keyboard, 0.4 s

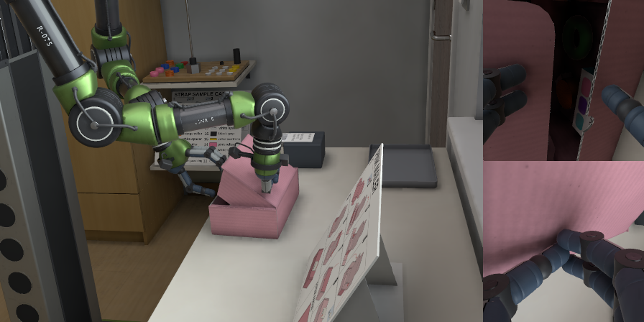R 23 551 1278, 3 74 67, 21 -66 72, 0, tips 0 -4 144, 12 4 146, -12 5 146. L -105 561 1331, 82 52 -24, -50 86 14, 60, tips 0 40 146, 12 -38 146, -12 -37 147. Base. Camera 1390, -3 36 93, 100 8 0

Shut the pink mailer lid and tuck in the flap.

R> a7 f10 w3 k1 index 0 -1 0 L> a8 f30 w2 z3 index 0 -2 1 middle 0 -2 0
